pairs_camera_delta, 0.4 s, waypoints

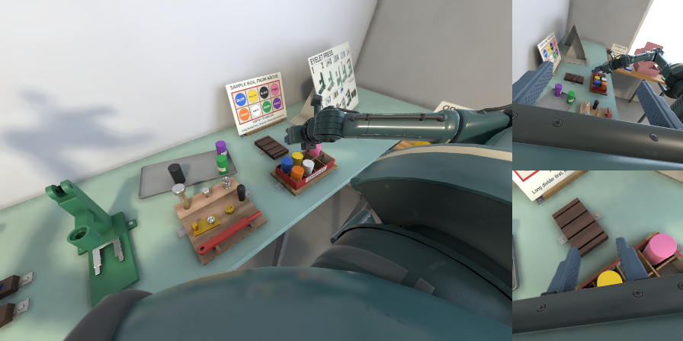R 133 -109 602, -14 -4 99, 98 -14 14, 47. L -399 -121 175, 82 -35 45, 58 53 -63, 110. Base. Head -36 45. Camera 468, 0 -71 -70

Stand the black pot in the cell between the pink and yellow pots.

R: position x=-142 y=+23 z=-22 rotation rx=-4.4 ry=+0.3 rz=-0.9 | L: position x=+0 y=+0 z=+0 | base forward=+0 left=+0 turn_left=+0.0
